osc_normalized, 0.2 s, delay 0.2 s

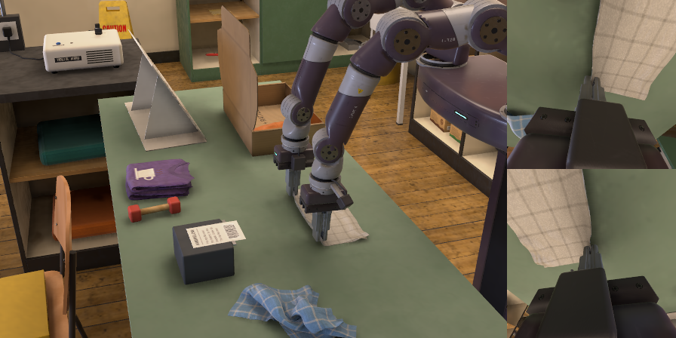R 488 -122 22, 4 0 -100, 100 1 4, 2. L 488 94 22, 4 1 -100, -100 1 -4, 5. Base. Camera 917 1208 815, -21 -86 -47, -97 24 -1

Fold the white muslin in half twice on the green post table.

[0.028, 0.001, -0.001, 0.000, 0.005, 0.001, 0.40, 0.025, -0.003, -0.001, 0.000, 0.005, 0.000, 0.40, 0.000, 0.000, 0.000]
